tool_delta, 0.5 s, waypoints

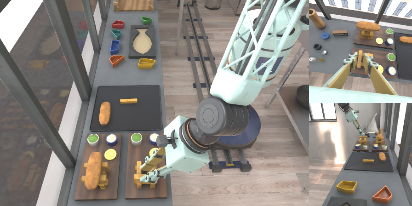R -18 681 282, -50 86 -2, -3 0 100, 26. Camera 793, 0 76 64, 100 -1 0

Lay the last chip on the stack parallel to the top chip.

R517608497500499500500
